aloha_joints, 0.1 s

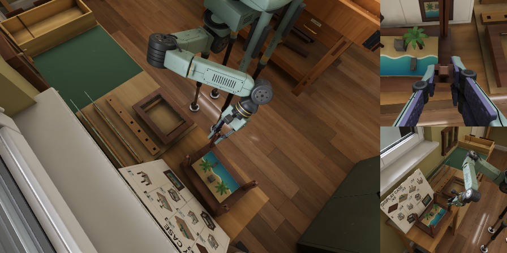R joints -2 114 -80 118 -96 107 120, 538 363 154, 60 -3 -80, -4 -100 0, 19. Torso joints 605. Base. Camera 833 483 894, -30 -27 -91, -77 64 7
[-0.032, 1.987, -1.401, 2.067, -1.679, 1.868, 2.095, 0.16, 0.605, 0.000, 0.000, 0.000]

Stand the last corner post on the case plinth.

[-0.041, 1.985, -1.416, 2.069, -1.686, 1.868, 2.102, 0.00, 0.605, 0.000, 0.000, 0.000]
